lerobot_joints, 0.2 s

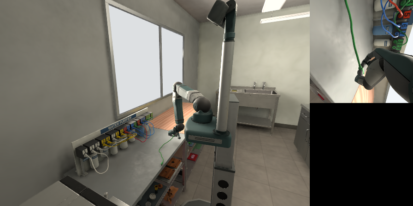R joints 48 70 123 -63 -59, 345 -348 50, -11 -66 -75, 99 -8 -7, 2, tips 18 35 106, 19 59 108, 6 45 62. Torso joints 794. Base. Camera -6 1002 768, 37 -90 -25, -93 -37 -4
{"j1.pos": 48.0, "j2.pos": 69.8, "j3.pos": 123.0, "j4.pos": -62.9, "j5.pos": -59.4, "grip.pos": 2, "thumb_x.pos": 17.9, "thumb_y.pos": 34.9, "thumb_z.pos": 106.0, "index_x.pos": 19.2, "index_y.pos": 59.3, "index_z.pos": 107.8, "middle_x.pos": 6.3, "middle_y.pos": 44.5, "middle_z.pos": 62.5, "t1.pos": 793.6, "forward.pos": 0.0, "left.pos": 0.0, "turn_left.pos": 0.0}

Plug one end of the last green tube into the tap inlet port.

{"j1.pos": 48.9, "j2.pos": 62.8, "j3.pos": 122.7, "j4.pos": -53.6, "j5.pos": -68.6, "grip.pos": 0, "thumb_x.pos": 18.8, "thumb_y.pos": 43.0, "thumb_z.pos": 102.0, "index_x.pos": 19.9, "index_y.pos": 49.4, "index_z.pos": 102.7, "middle_x.pos": 6.4, "middle_y.pos": 44.7, "middle_z.pos": 61.3, "t1.pos": 793.5, "forward.pos": 0.0, "left.pos": 0.0, "turn_left.pos": 0.0}
